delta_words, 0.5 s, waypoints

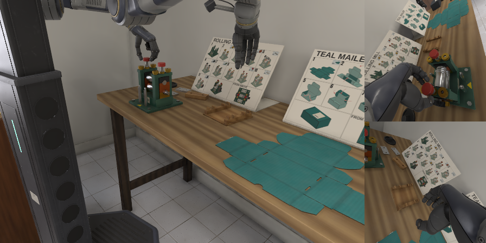R 183 164 833, 0 100 0, 27 0 96, 44, tips 15 17 124, 22 76 126, 4 76 126, -13 76 121, -27 78 109. L -160 209 1163, 0 100 0, -96 0 29, 37, tips 15 -21 124, 24 -72 125, 6 -73 126, -10 -41 65, -22 -39 58. Base. Camera 411, 0 41 91, 100 0 0

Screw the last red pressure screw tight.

R right 1t500500500i500501500m500500500l500500500 L down 1 near 1 ccw 38 close 1t500500500i500500500m500500500r500500500l501500501 B500500500
